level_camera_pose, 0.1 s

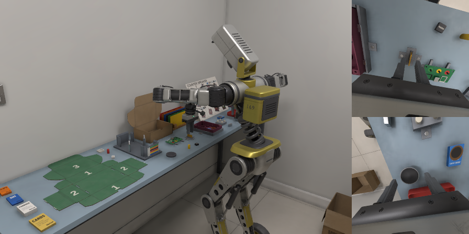R 465 675 2068, 0 100 0, -78 0 63, 73. L 92 678 1726, 0 100 0, -65 0 -76, 25. Base. Camera 727, 0 32 95, 100 0 0
R616669767500600500422500563073 L523669682500600500435500424025 B500500500

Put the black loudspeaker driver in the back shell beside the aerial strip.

L523672682500600500436500423025
